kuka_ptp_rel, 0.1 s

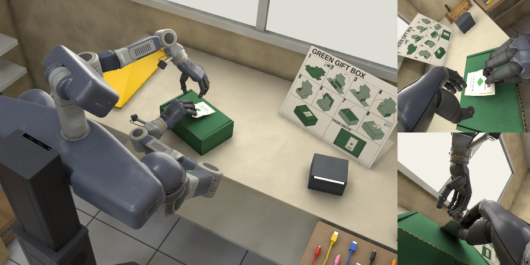R joints -7 51 -84 70 134 95 -82, 591 46 122, 84 -23 -50, 48 -13 87, 0, tips 16 41 124, 21 52 125, 5 53 125, -12 48 121, -28 49 110. L joints 15 88 -83 35 114 -72 -60, 657 74 143, -1 0 -100, -25 97 0, 43, tips 15 -18 124, 21 -76 125, 4 -76 125, -12 -77 122, -28 -79 109. Torso joints 511. Base. Camera -460 -661 1263, 60 38 -71, 55 -84 2

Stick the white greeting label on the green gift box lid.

L: PTP_REL {A1 -1.49, A2 -0.82, A3 0.04, A4 -0.32, A5 -0.77, A6 1.19, A7 0.68}
L: GRIP(43.1)
